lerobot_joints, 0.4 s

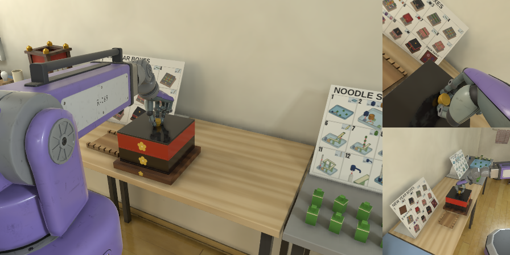R joints -17 82 38 -12 -45 21, 653 175 155, 1 1 -100, 100 4 1, 18, tips 15 30 122, 24 63 123, 5 63 122, -8 29 64, -17 31 56. Torso joints 691. Base. Camera -148 -381 619, 79 42 -45, 47 -88 0
{"j1.pos": -17.2, "j2.pos": 81.5, "j3.pos": 38.4, "j4.pos": -12.0, "j5.pos": -45.4, "j6.pos": 20.5, "grip.pos": 19, "thumb_x.pos": 14.9, "thumb_y.pos": 30.4, "thumb_z.pos": 121.6, "index_x.pos": 23.7, "index_y.pos": 63.0, "index_z.pos": 122.9, "middle_x.pos": 5.5, "middle_y.pos": 63.1, "middle_z.pos": 122.5, "ring_x.pos": -7.8, "ring_y.pos": 28.6, "ring_z.pos": 64.0, "little_x.pos": -17.0, "little_y.pos": 31.4, "little_z.pos": 56.2, "t1.pos": 690.6, "forward.pos": 0.0, "left.pos": 0.0, "turn_left.pos": 0.0}

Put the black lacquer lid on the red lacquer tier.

{"j1.pos": -17.2, "j2.pos": 81.7, "j3.pos": 42.1, "j4.pos": -11.7, "j5.pos": -46.3, "j6.pos": 20.3, "grip.pos": 18, "thumb_x.pos": 14.8, "thumb_y.pos": 28.8, "thumb_z.pos": 121.8, "index_x.pos": 23.6, "index_y.pos": 62.4, "index_z.pos": 122.8, "middle_x.pos": 5.5, "middle_y.pos": 62.6, "middle_z.pos": 122.3, "ring_x.pos": -7.8, "ring_y.pos": 28.6, "ring_z.pos": 65.0, "little_x.pos": -16.3, "little_y.pos": 31.1, "little_z.pos": 57.7, "t1.pos": 690.6, "forward.pos": 0.1, "left.pos": -0.2, "turn_left.pos": 0.0}
